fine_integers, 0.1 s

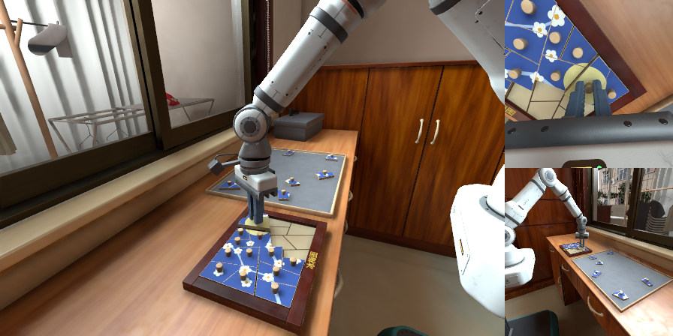R 560 228 49, -1 0 -100, 90 -44 0, 11. Camera 289 633 369, 53 -76 -37, -83 -56 -3
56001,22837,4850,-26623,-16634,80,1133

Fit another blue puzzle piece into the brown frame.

55995,22743,4524,-26647,-16604,67,32
